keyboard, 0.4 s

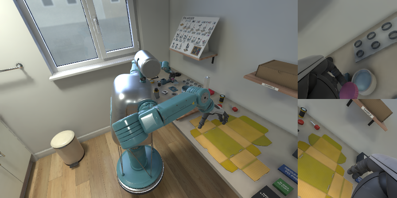R 255 499 480, 0 100 0, 97 0 24, 96, tips 15 -12 123, 21 106 124, 4 106 125. L 193 705 1357, 0 100 1, -66 1 -75, 18, tips 17 -24 107, 17 -69 108, 7 -44 64. Base. Camera 1541, -5 57 82, 100 9 0

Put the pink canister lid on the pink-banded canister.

L> a88 r8 w21 e16 x15 middle 0 -1 -1
